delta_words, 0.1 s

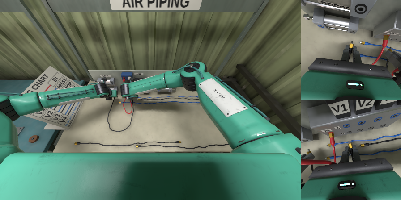R -141 629 508, 0 87 50, 100 0 0, 13. L -287 622 504, 1 87 50, 100 -1 -1, 13. Base. Head 0 53. Camera 691, 0 80 60, 100 0 0

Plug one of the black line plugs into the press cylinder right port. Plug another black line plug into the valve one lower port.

R right 1 up 1 away 3 tipaway 0 close 12 L left 1 away 5 tipaway 0 close 12
